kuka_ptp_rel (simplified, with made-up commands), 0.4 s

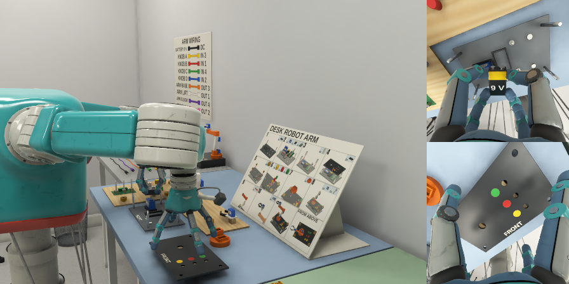R joints 69 83 -76 138 -97 75 71, 319 -302 57, 1 0 -100, -100 1 -1, 126, tips 0 -73 123, 95 0 110, 0 72 124, -96 0 109. L joints 78 26 -66 112 -100 99 34, 342 29 81, 0 1 -100, 44 -90 -1, 33, tips 0 22 122, 24 0 122, 0 -24 122, -23 0 122. Torso joints 377. Base. Camera 5 -1112 450, 42 89 -19, 90 -43 -1

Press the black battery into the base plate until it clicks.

L: PTP_REL {A1 -3.14, A2 -2.79, A3 -2.76, A4 -2.98, A5 -4.82, A6 -1.75, A7 14.01}
L: GRIP(17.9)
